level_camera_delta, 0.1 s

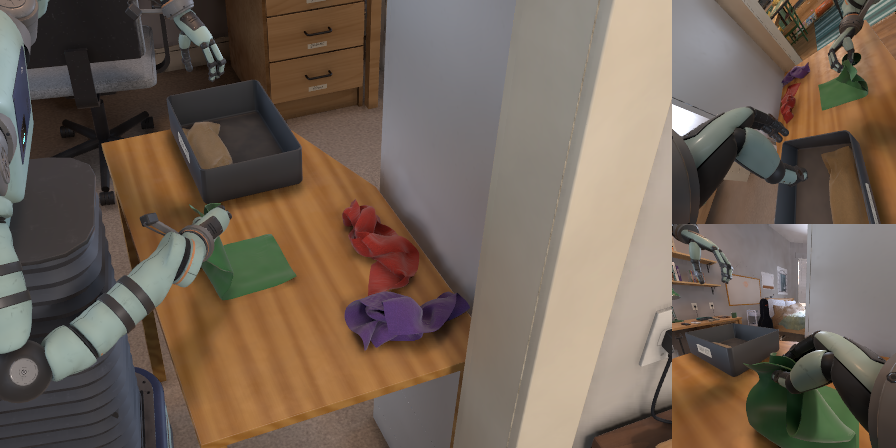R -238 966 1204, -31 60 74, 80 -25 54, 0, tips 14 37 102, 17 49 105, 4 47 104. L -267 813 1488, 0 100 0, -83 0 55, 50, tips 12 -8 105, 18 -71 105, 3 -71 105. Base. Camera 1877, 0 63 78, 100 0 0

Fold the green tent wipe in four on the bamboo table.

R508502504498494508500t501514494i500489496m500497499 L500500500500500500501t500500500i500500500m500500500
